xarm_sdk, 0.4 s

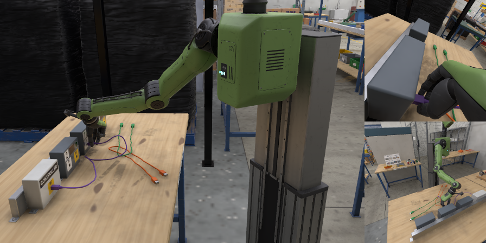R 409 -630 48, 12 -10 -99, -64 -76 1, 13, tips 15 31 125, 24 59 126, 7 58 126, -10 40 66. Base. Camera 623 785 645, -39 -85 -35, -91 42 -2
arm.set_servo_cartesian([408.6, -630.2, 48.2, 179.7, -9.0, -40.1])
arm.set_gripper_position(111)
arm.move_thumb(14.6, 31.1, 124.7)
arm.move_index(23.8, 59.3, 125.9)
arm.move_middle(6.7, 58.0, 125.9)
arm.move_ring(-10.1, 40.0, 66.2)
base.move(0.0, 0.0, 0.0)

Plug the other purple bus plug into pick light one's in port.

arm.set_servo_cartesian([418.6, -630.7, 50.3, 181.1, -9.5, -40.0])
arm.set_gripper_position(0)
arm.move_thumb(18.0, 61.9, 112.5)
arm.move_index(20.7, 42.8, 120.3)
arm.move_middle(5.5, 45.5, 119.0)
arm.move_ring(-10.1, 40.0, 63.2)
